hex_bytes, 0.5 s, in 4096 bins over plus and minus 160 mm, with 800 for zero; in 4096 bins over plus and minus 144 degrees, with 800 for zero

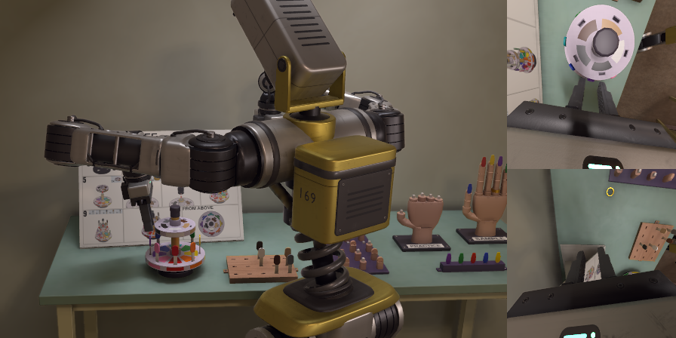R 58 542 1810, 0 100 0, 41 0 -91, 24. L -240 647 1540, 17 98 4, 10 2 -100, 24. Base. Camera 774, 1 31 95, 100 -3 0

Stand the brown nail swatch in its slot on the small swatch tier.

800800800800800800C89B158F944A7DD7F28C4C88800800800
